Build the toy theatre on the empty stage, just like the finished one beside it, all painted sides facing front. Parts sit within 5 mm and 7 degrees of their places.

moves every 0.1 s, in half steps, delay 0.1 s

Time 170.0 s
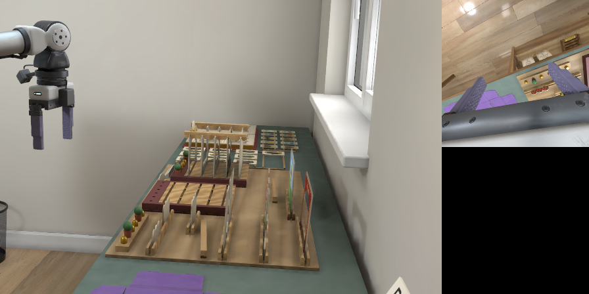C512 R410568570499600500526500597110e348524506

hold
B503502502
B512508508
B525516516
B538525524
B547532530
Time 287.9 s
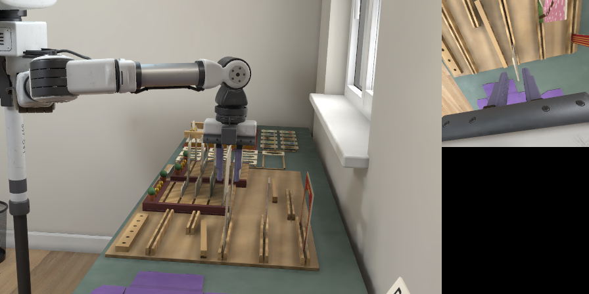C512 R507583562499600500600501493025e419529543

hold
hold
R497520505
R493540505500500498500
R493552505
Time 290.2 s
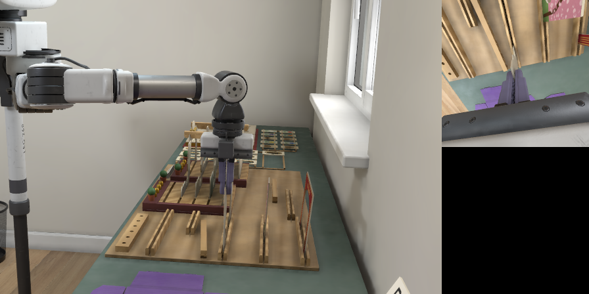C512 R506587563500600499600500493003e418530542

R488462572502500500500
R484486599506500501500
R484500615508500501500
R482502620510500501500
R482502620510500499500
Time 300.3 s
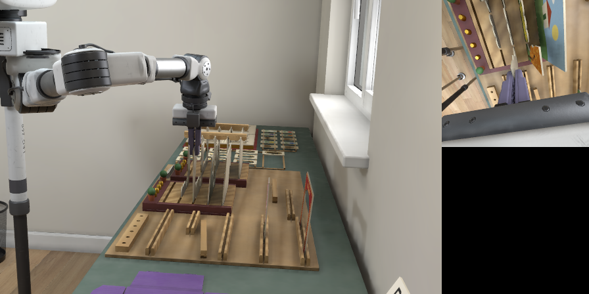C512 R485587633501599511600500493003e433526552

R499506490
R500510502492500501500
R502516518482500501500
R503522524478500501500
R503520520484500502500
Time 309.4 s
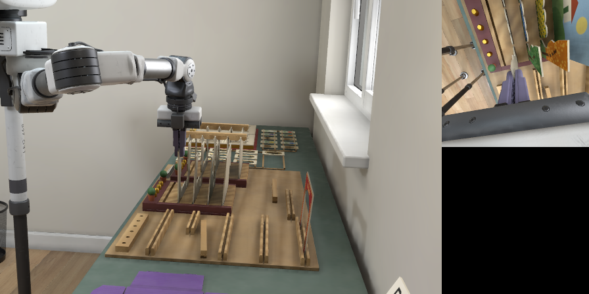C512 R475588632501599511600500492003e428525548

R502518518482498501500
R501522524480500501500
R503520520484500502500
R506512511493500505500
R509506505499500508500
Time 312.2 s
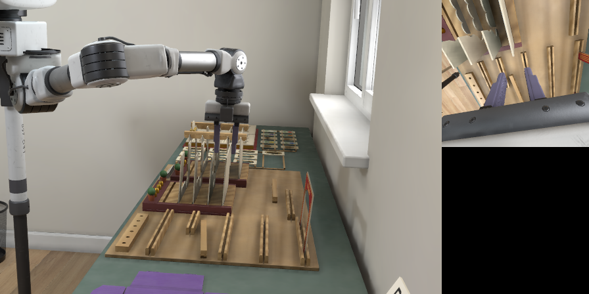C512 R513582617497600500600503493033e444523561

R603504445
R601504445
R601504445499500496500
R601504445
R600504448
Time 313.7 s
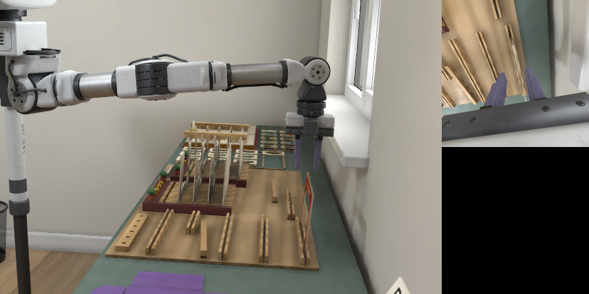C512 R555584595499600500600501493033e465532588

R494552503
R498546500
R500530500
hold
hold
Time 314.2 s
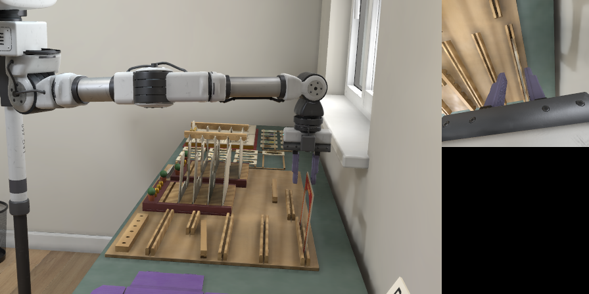C512 R554594595499600500600501493033e464537585

hold
R500498502500500500468
hold
hold
hold
hold
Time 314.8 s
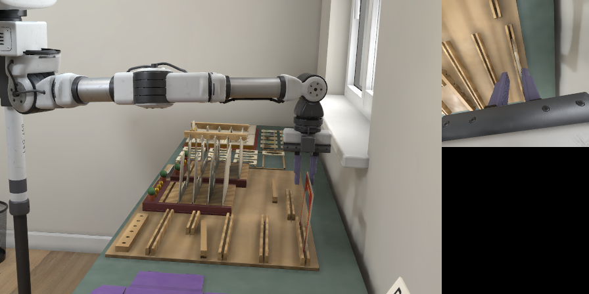C512 R554593595499600500600501493009e464536585

hold
hold
hold
R500478500
R496456501
R480440505
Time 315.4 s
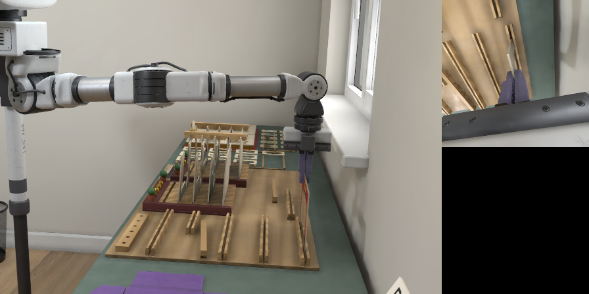C512 R554589595499600500600501493002e464535585

R457444508
R427464512
R399486516500500500500
R384500520
R380500523498500502500
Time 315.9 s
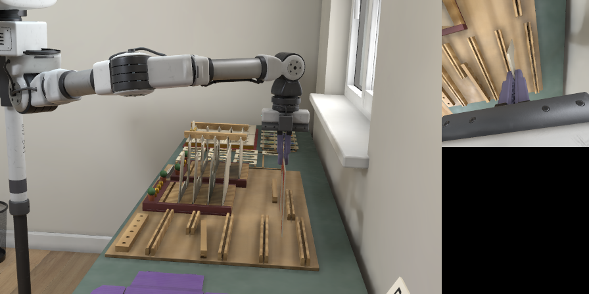C512 R535582598500600499600499493002e450527566

R378500523
R378502523
R380502523
R380502523500500502500
R380502523
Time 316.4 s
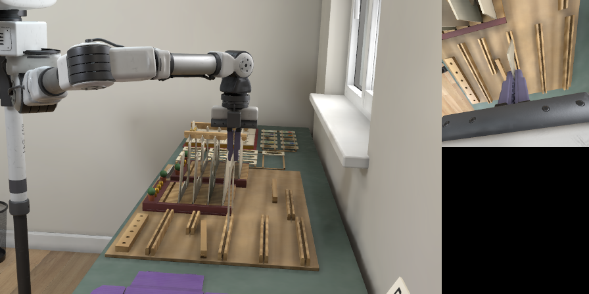C512 R502582605500600497600500493002e432522552

R380502523498500502500
R381502527
R384502534
R396500553498500500500
R412500575
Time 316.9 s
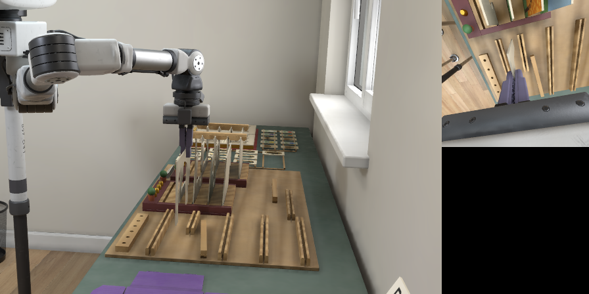C512 R476582612500600496600500493002e418517545

R439502597e548496524
R465502612e587514542
R487500621500500502500e608510562
R497500624e606492578
R503500623
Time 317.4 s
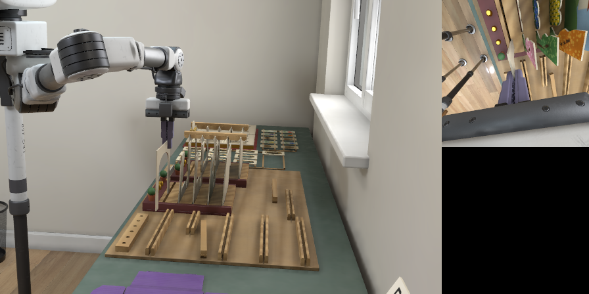C512 R467583642499600494600501493002e437516557

R505500621e598506593
R504500619e594526594
R503502611e580522594
R502502589
R503500562
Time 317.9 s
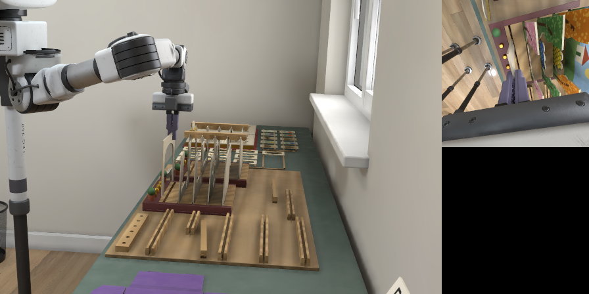C512 R468583667499600494600500493002e458519580

R502506532
R501514510
R500512500
hold
R500500500
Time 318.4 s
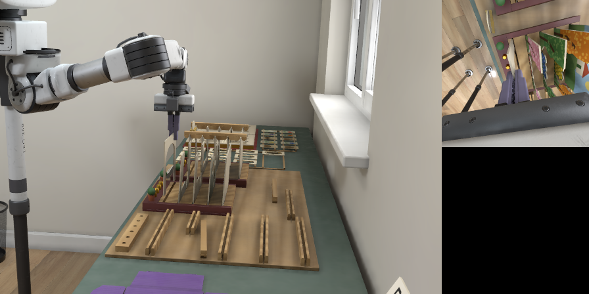C512 R468585671500600495600500493002e460519584

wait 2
R502504498
R501510496498502500500
R501516496
R500518498
R501514504
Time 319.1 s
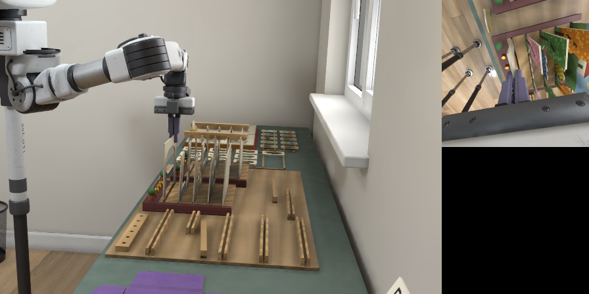C512 R468588670499600494600500492002e460520584

R501508508
R501508504504500499500
R499514494508500499500
R499518490510500501500
R499518492
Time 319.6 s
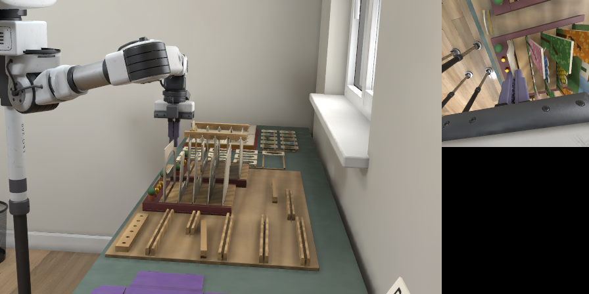C512 R468591670500600498600500492002e460523582

R503512494503500504500
R508506497501500508500
hold
R504504499
hold
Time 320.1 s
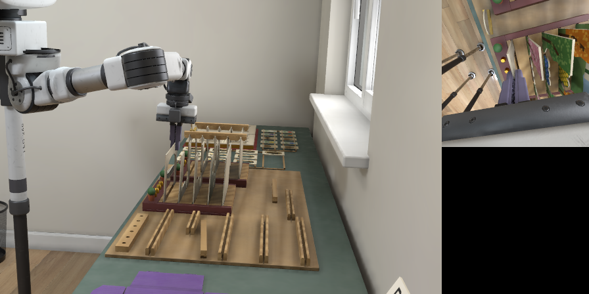C512 R469592669496600500600504492002e460525580

hold
R500504500500500500518
hold
hold
hold
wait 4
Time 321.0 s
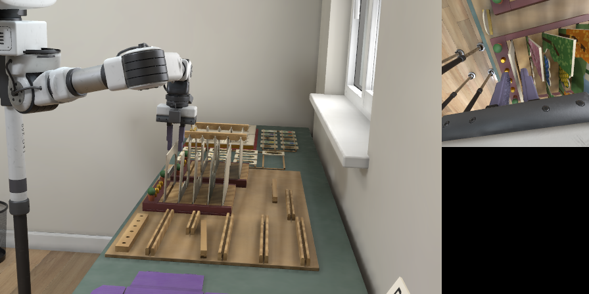C512 R469592669496600500600504492020e460525580

R500478500500500500512
R504454499500502500500
R516440498500512500500
R532444498500526500500
R550464497500546500500
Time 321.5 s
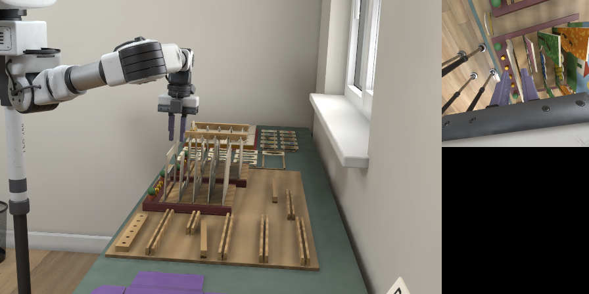C512 R472582669496600500599504484030e458520580

R562486495498562500500
R564502495498574498500
R560506496500578498500
R556506496500578498500
R554504496500576498500e504496512
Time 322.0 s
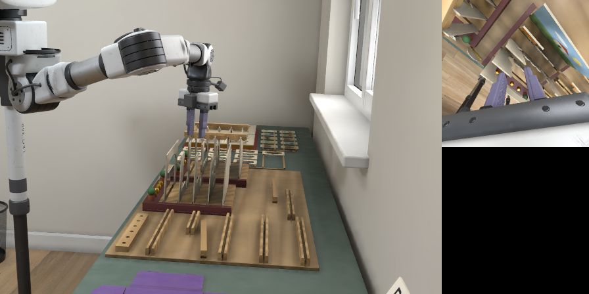C512 R487581668497600501571503430032e458516583

R552504497498576498500e511518509
R550506495500578498500e513524508
R548506495500578498500
R548504495500578498500
R546504498498578500500
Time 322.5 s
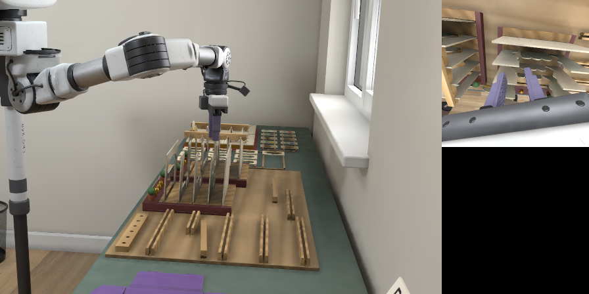C512 R500582667499600501512501401032e460518585

R546504498498578500500
R548504495500578500500
R548504495500578498500
R548504495500578500500
R548506497498576500500
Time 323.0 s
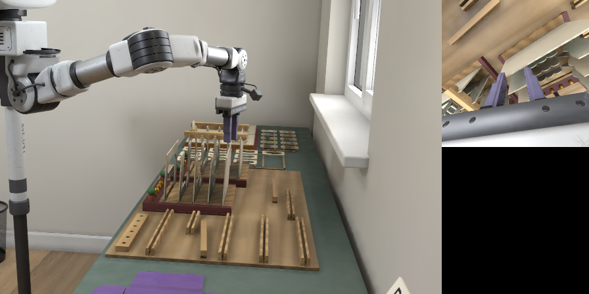C512 R512584666500600500446500416032e462516591

R550508495498578500500
R552514495498578498500
R556528494500578498500
R558546496500576500500
R564570495500574500500
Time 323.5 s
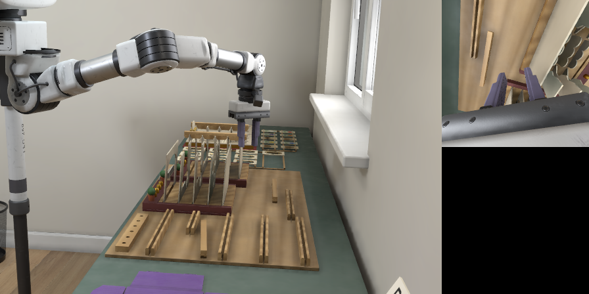C512 R525589665499600499405499468032e466518599

R566586495500570500500
R568594495500552500500
R564588495500532500500
R552572497500514498500
R536550497
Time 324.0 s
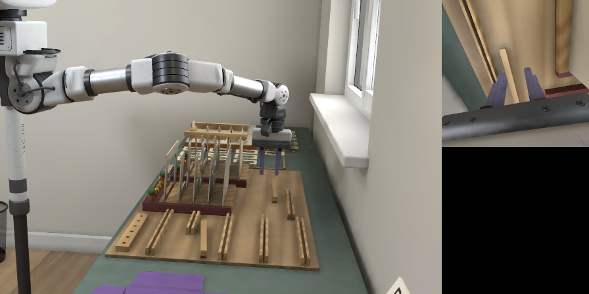C512 R541610664498600499400499507032e472533610

R518526498
hold
hold
hold
hold
R502522502
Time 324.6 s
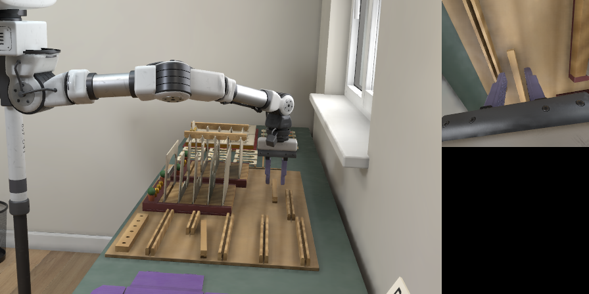C512 R543614664499600499400499507032e472535612

R504544501
R502558502
R500550502
R500532500
hold
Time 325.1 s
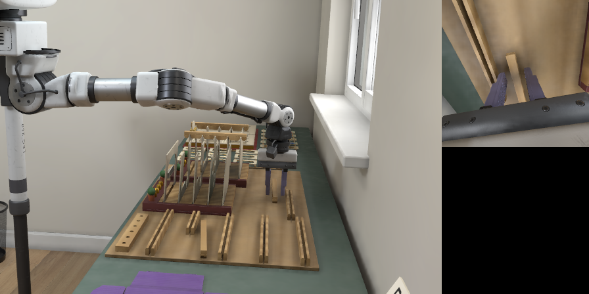C512 R544624664499600499400499507032e473542613

hold
hold
hold
R500500500500500500468
hold
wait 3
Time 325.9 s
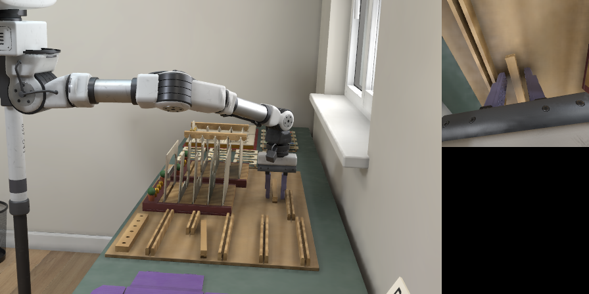C512 R544625664499600499400499507016e473542613

hold
hold
hold
R498476500
R498450500500498500500
R494416503500494500500
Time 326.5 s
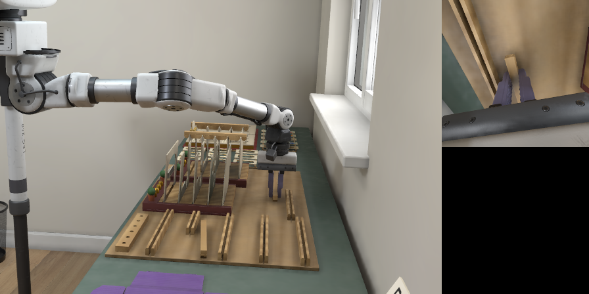C512 R543618664500600499400500506014e473539613

R486396504502490500500
R482382504500486500500
R478380505500484502500
R479380507500480502500
R477384507500474500500
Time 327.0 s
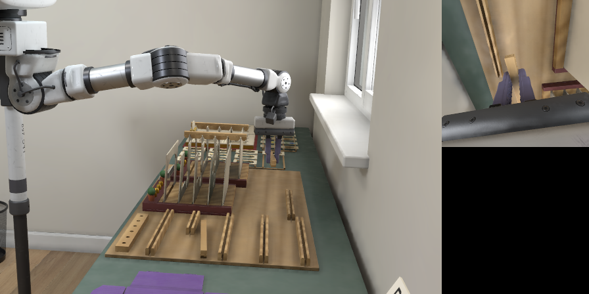C512 R539592665499600499400499494014e470524609

R467408507500458500500
R457438510500444500500
R451472513500430502500
R451492513500424502500
R449504511500420502500
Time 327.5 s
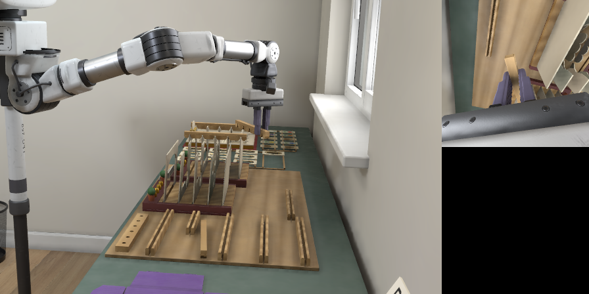C512 R529578668499600499416499446014e466516603

R449506511500420500500
R449506513500420500500
R447506513500422500500
R442508516500422500500
R437508515500428500500
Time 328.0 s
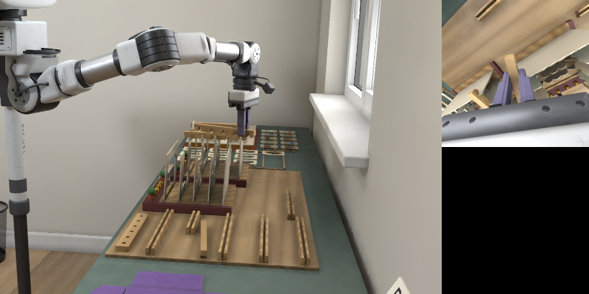C512 R514580671500600499476499403014e464516597

R439508515500450502500
R449508511500476502500
R469512508500492502500
R488514504500498500500
R498512500
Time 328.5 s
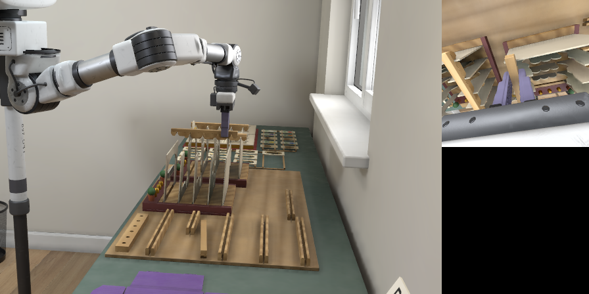C512 R505582673500600499493499400014e463516594

hold
hold
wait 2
R500506500
R498514500
R498520500
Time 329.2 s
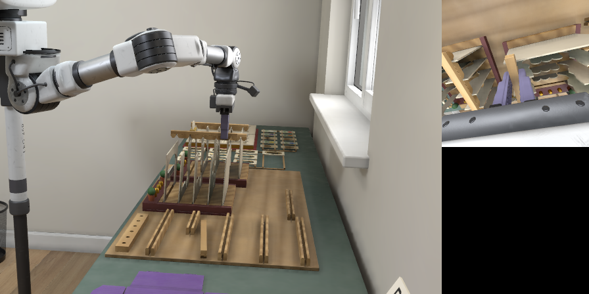C512 R505584673500600499493499400014e463517594

R500520500
R500518498
R500514498
R500508500
hold
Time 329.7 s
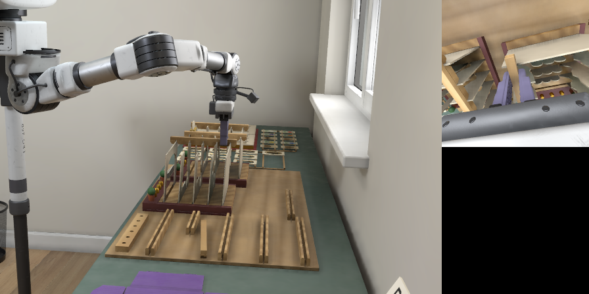C512 R505588673500600499493499400014e464519593

hold
hold
R500500500500500500519
hold
hold
hold
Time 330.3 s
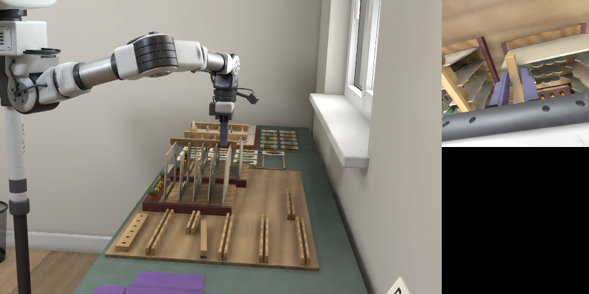C512 R505588673500600499493499400033e464519593

hold
hold
R500478498
R499458492500502500500
R498450470500508500500
R494464444500514500500e479500452
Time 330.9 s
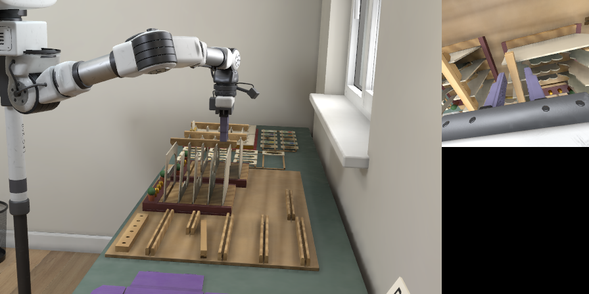C512 R505582671500600499491499400033e462515592

R492484414500524500500e471520425
R491504394500534502500e460520413
R490512382500544502500e447504412
R489514380500550500500
R489512380498554500500
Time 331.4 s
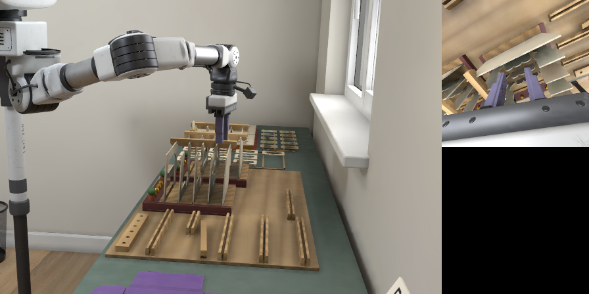C512 R503581645500600500460500408033e451518571

R489514380498556500500
R489514380500558500500
R489518380500560500500
R490528384500558500500
R490540388500556500500
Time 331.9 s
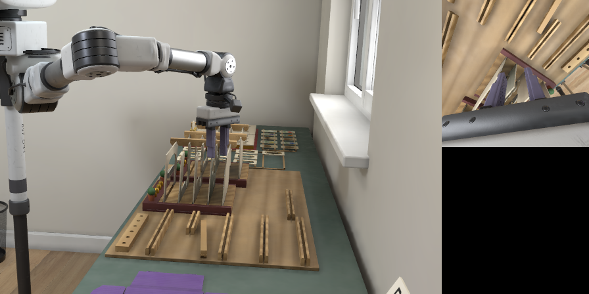C512 R500586616500600500421500439033e434516555

R491550392500552500500
R491554392498550500500
R489554392498546500500e453528464
R491554392500544500500e453528466
R491556394500540500500e455528470
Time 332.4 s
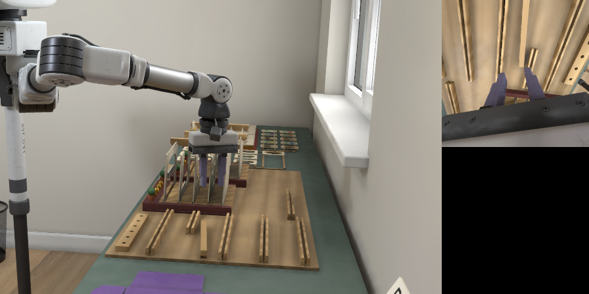C512 R497599589499600500403499477033e421522545

R491554394500534500500
R490552396500524500500
R490548402498514500500
R493540424
R494528446
